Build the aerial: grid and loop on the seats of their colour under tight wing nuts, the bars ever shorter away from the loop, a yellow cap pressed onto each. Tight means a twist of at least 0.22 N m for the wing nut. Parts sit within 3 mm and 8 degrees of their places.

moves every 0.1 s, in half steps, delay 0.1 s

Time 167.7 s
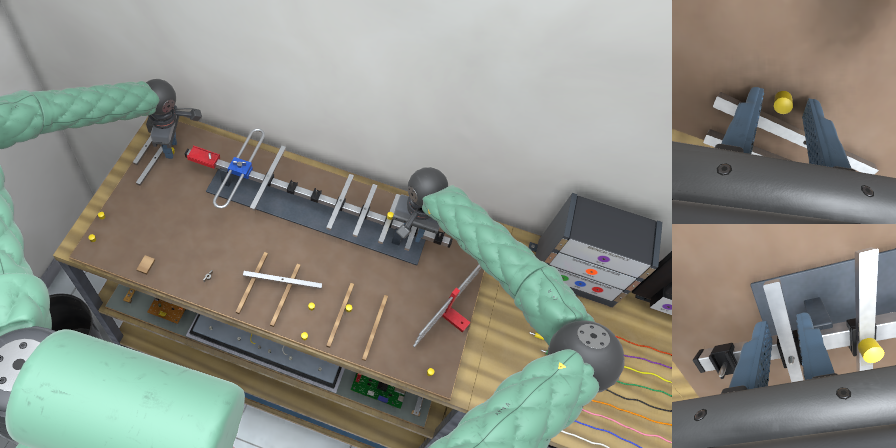C559 R568838443501600500406501533024e618743332 L407860516500600500492500400036e340741427

R501486496
R498476494 L501496498500500500464
R488462489501496502500
R473452479501490502512
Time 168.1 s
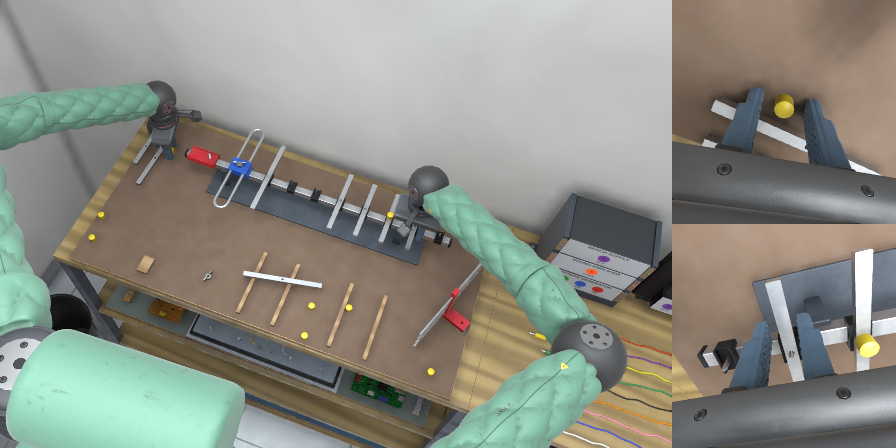C559 R567834442500600500405500532024e619741331 L407861516500600500492500400033e341741427

R452458464500482500500 L499496496
R432474453500474500500
R424494447500470500500e489502514
R418510443500468500500e485506519
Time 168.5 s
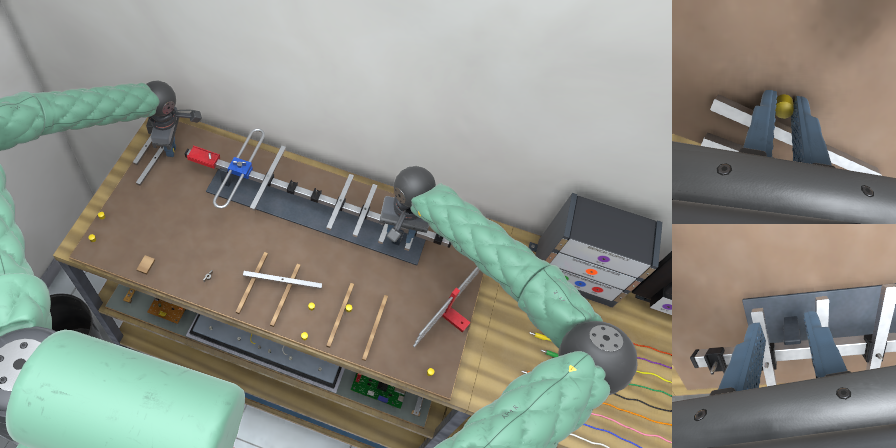C559 R554828433500600500401500515036e620737330 L407861516500600500492500400015e340741427

R416524441500468500500
R415532440498470501500 L501494498
R418536441498470501500 L501486498
R423536446500470500500 L501472498
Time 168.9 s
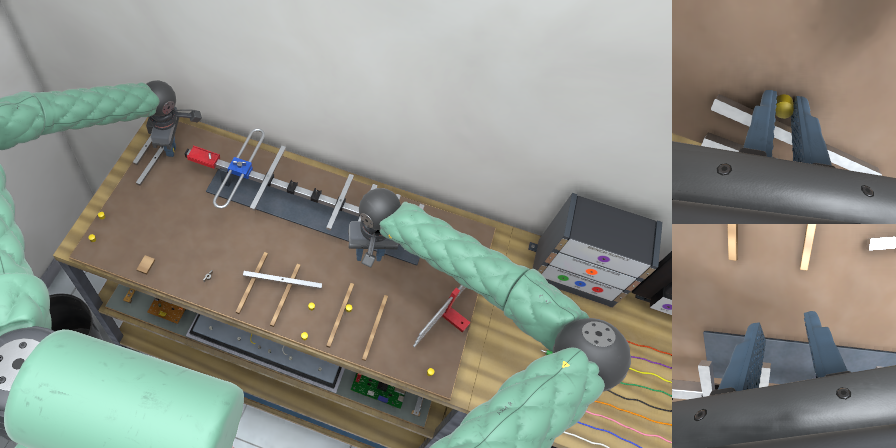C559 R537835422501600500400501492036e618740332 L407860516500600500492500400015e340741427

R423540446501470502500 L501450496
R421544444501470502500e471532529 L505428494500498500500e503478503
R423546446500472500500e468530532 L517410489
R431548450500474500500e464534534 L534404482500496500500
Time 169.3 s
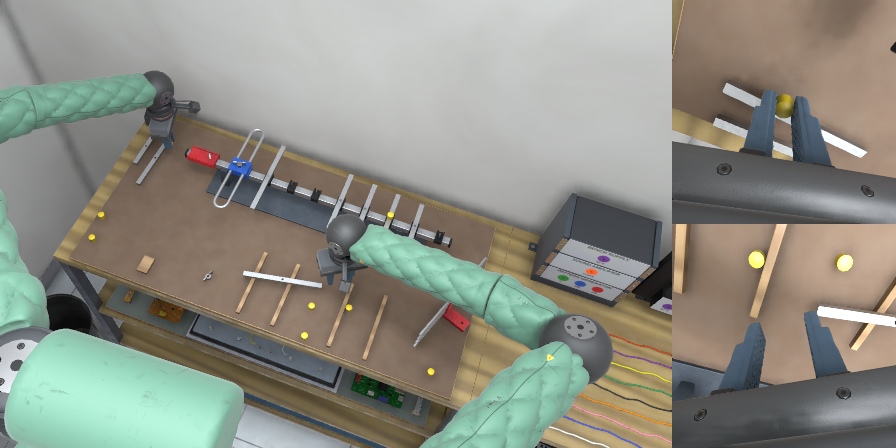C559 R520845410500600500404501471036e614745337 L409847515500600500493500400015e337735425

R439546457500478500500 L551412475500492500500
R452542464500482500500 L568422467500490500500
R468528478501488502500 L580440460498490501500
R483520484501492502500e490518507 L589448457498488501500e543488525
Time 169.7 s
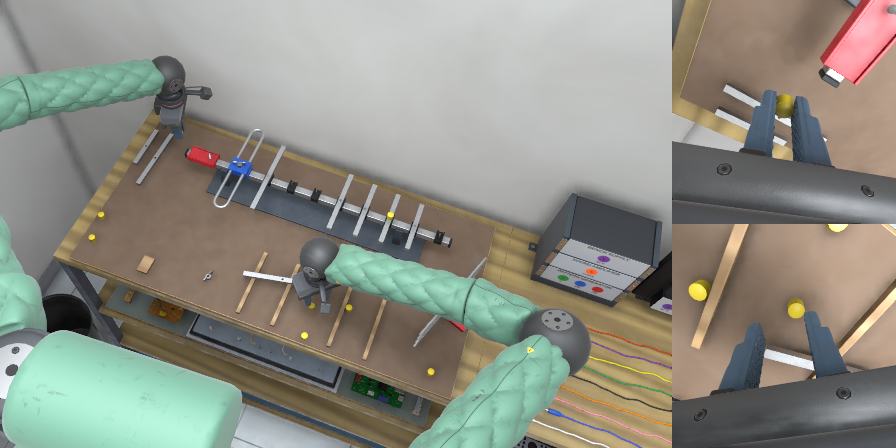C559 R509854403500600500409500458036e609751341 L422831509500600500500500400015e336729425

R495508491e490512507 L593462454498488501500e550488529
R499500496 L593470454500488500500e552494528
L594480451500488500500e557500531
L597484453500486500500e563500531
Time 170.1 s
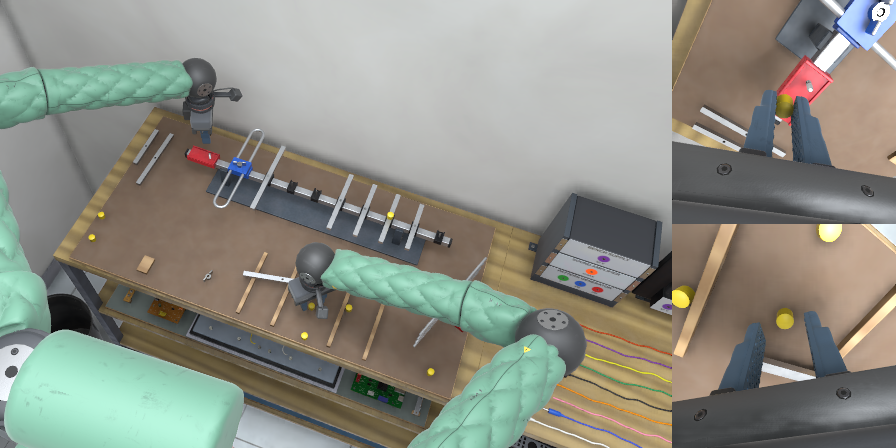C559 R508855403500600500410500457036e608752341 L442825500499600500509500400015e344726430

L597490453500486500500e566504533
L598494450499488498500e572508531
L596500451499488498500e576508532
L595504453500486500500e578510531
